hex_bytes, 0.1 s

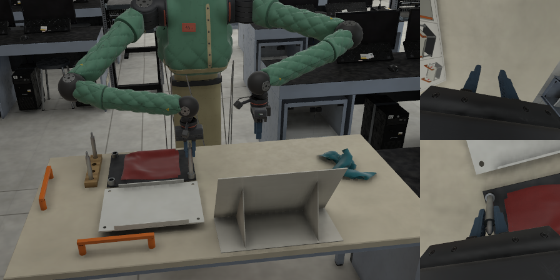R -103 910 1645, 0 100 0, -99 0 -12, 17. L 168 802 1605, 0 100 0, -6 0 100, 38. Base. Camera 1029, -1 46 89, 100 2 0

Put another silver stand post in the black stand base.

7FF800825800800800FFF800800800800800800A87800800800
